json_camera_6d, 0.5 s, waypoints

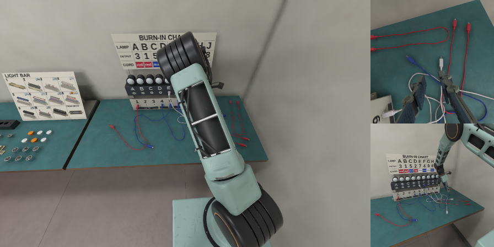R 173 -77 830, 42 61 67, 1 74 -68, 30. Camera 708, 0 -64 -77
{"arm": {"position": [0.173, -0.077, 0.830], "rotation": [0.909, -0.291, -0.299, 0.013, 0.736, -0.677], "gripper": 0.030}}

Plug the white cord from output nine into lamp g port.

{"arm": {"position": [0.214, -0.036, 0.854], "rotation": [0.831, -0.153, -0.535, -0.264, 0.738, -0.621], "gripper": 0.030}}
